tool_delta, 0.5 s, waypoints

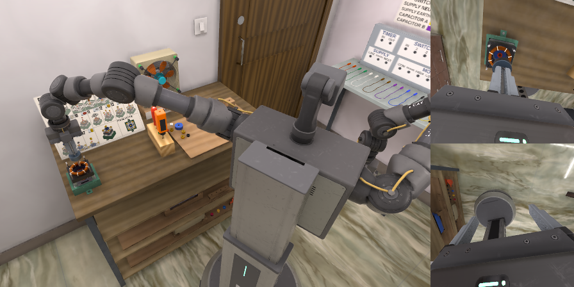R 580 847 727, 0 100 0, 81 0 -58, 110. L -542 755 772, 1 100 0, 85 -1 53, 8. Base. Camera 1762, 2 67 74, 100 -2 0

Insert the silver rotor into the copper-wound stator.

R500500500 L497493533500500500492 B500500500
